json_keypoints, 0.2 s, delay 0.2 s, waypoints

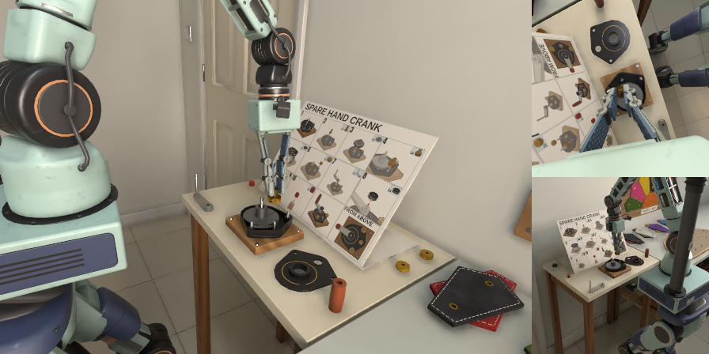R 416 17 131, 0 -15 -99, -100 4 -1, 15. Base. Camera 88 -520 416, 45 80 -39, 88 -47 5
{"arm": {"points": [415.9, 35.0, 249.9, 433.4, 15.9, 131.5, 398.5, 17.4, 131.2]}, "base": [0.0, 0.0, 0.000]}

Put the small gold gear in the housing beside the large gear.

{"arm": {"points": [409.4, 17.5, 216.5, 418.9, -1.9, 98.1, 398.9, -1.0, 98.0]}, "base": [-0.6, 0.1, 0.000]}
